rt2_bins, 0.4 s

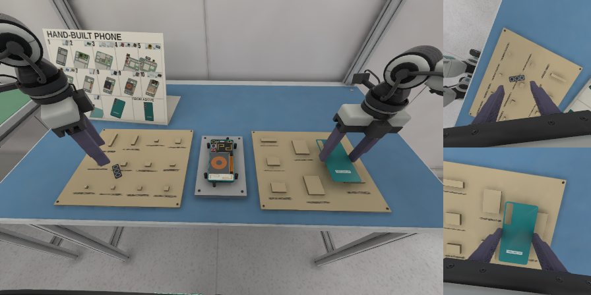R 472 -322 47, 0 0 -100, 1 -100 0, 74. L 429 326 98, 0 0 -100, 82 57 0, 63. Base. Head 2 50. Camera 147 2 454, 65 2 -76, 3 -100 0

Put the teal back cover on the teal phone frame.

0 128 201 132 128 128 128 117 128 128 128 128 128 128 129 128 128 128 128 128
